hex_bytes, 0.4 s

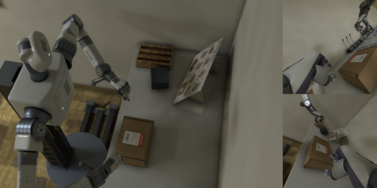R -176 1601 584, 14 96 23, 51 -26 82, 18, tips 15 23 125, 15 69 125, 6 43 74, -10 40 66, -21 39 60. L -130 1623 969, 50 69 -52, -48 72 50, 14, tips 15 -26 124, 15 -68 125, 7 -43 74, -10 -40 66, -22 -39 60. Camera 1793, -2 85 52, 100 3 0

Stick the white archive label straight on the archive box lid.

done
